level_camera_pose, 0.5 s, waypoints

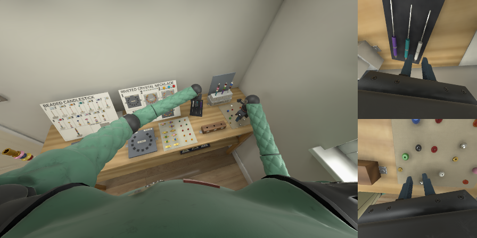R 477 794 536, 0 100 0, 83 0 56, 26. L 128 786 718, 5 94 34, -99 0 15, 24. Base. Camera 848, 0 83 56, 100 0 0
R619699384500600500583500556026 L532696429505594534401500515024 B500500500

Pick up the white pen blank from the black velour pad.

R618699389500600500580500560026 L532701430
